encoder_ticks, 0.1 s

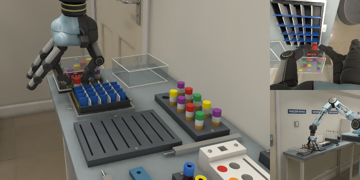R joints 16 54 46 116 -61 33 -107, 599 236 65, 0 13 -99, -100 5 1, 26, tips 0 -26 175, 30 118 163, 0 24 178, -30 115 165. Torso joints 592. Camera 439 -536 370, 36 84 -41, 92 -39 1
2232,2663,2571,3373,1356,2422,831,26,0,-26,175,30,118,163,0,24,178,-30,115,165,592

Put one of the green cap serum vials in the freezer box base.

2235,2660,2576,3374,1360,2425,828,27,0,-25,175,30,123,158,0,24,178,-30,123,158,592
